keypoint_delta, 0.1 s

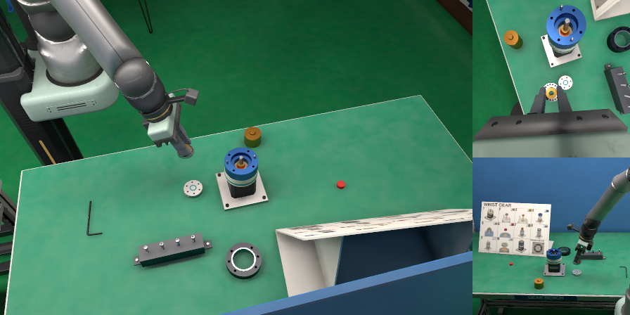R -131 704 578, 32 95 0, 0 0 -100, 21. Camera 827, -1 79 61, 100 2 0

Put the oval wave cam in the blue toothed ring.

R540476487500500479500500521
